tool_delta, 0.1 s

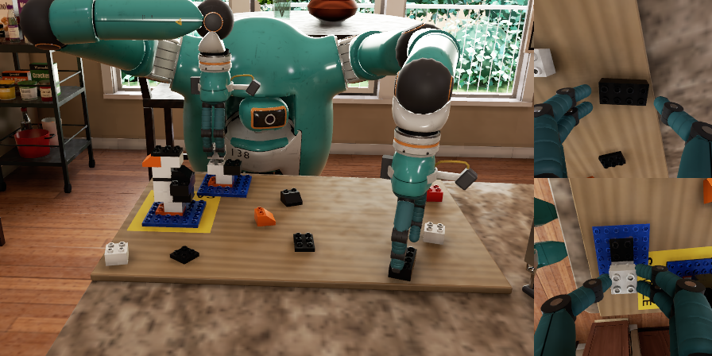R -93 340 998, 0 100 -1, -8 -1 -100, 26, tips 0 -21 145, 12 22 146, -12 22 146. L 201 388 697, -1 100 1, -36 0 -93, 75, tips 0 47 145, 12 -46 147, -12 -45 147. Base. Camera 438, 0 38 93, 100 -1 0

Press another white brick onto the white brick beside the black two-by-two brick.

R499500504500500500485t500522491i500482494m500482493 L500500500500500500499t500500500i500500500m500500500 B500500500
